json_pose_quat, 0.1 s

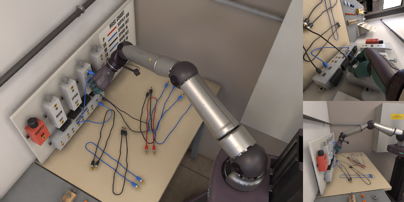R 724 -264 192, 63 -1 -78, 2 100 0, 0, tips 22 38 123, 16 59 126, 7 45 62, -10 44 56, -22 42 51. Base. Camera 245 507 1280, 16 -57 -80, -96 -27 0
{"arm": {"position": [0.724, -0.264, 0.192], "rotation": [0.334, 0.008, 0.943, -0.005], "gripper": 0.000, "thumb": [0.022, 0.038, 0.123], "index": [0.016, 0.059, 0.126], "middle": [0.007, 0.045, 0.062], "ring": [-0.010, 0.044, 0.056], "little": [-0.022, 0.042, 0.051]}, "base": [0.000, 0.000, 0.000]}

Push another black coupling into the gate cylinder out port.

{"arm": {"position": [0.730, -0.265, 0.193], "rotation": [0.334, 0.010, 0.943, -0.005], "thumb": [0.016, 0.055, 0.117], "index": [0.019, 0.039, 0.118], "ring": [-0.010, 0.044, 0.055]}}
